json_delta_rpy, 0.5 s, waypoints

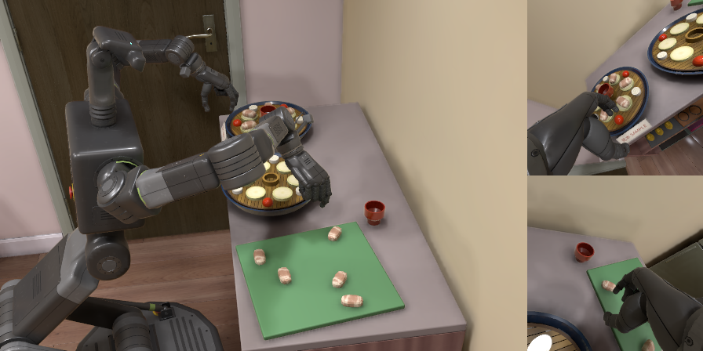R 513 -239 98, -1 0 -100, 51 -86 -1, 23, tips 15 20 124, 15 74 125, 6 43 74, -10 40 66, -21 39 60. L 402 296 118, 0 0 -100, -97 26 0, 62, tips 15 -8 124, 24 -85 126, 6 -86 126, -10 -40 66, -22 -39 60. Base. Camera 54 -1394 1063, 22 78 -58, 95 -31 -5

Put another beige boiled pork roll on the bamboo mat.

{"right": {"position": {"x": 31.5, "y": -61.6, "z": -34.0}, "rotation": {"roll": -0.1, "pitch": -0.3, "yaw": 14.5}, "thumb": {"thumb_x": 0.2, "thumb_y": 0.5, "thumb_z": 0.3}, "index": {"index_x": -0.1, "index_y": -0.1, "index_z": 0.0}, "middle": {"middle_x": -0.1, "middle_y": 0.1, "middle_z": 0.2}, "little": {"little_x": 0.7, "little_y": -0.1, "little_z": -0.3}}, "left": {"position": {"x": 0.1, "y": -0.6, "z": 0.1}, "rotation": {"roll": 0.1, "pitch": 0.0, "yaw": 0.0}, "thumb": {"thumb_x": 0.2, "thumb_y": 0.8, "thumb_z": 0.0}, "index": {"index_x": 0.0, "index_y": -0.2, "index_z": 0.0}, "middle": {"middle_x": 0.0, "middle_y": -0.2, "middle_z": 0.0}, "ring": {"ring_x": 0.0, "ring_y": 0.0, "ring_z": 0.1}, "little": {"little_x": 0.5, "little_y": -0.3, "little_z": 0.1}}}
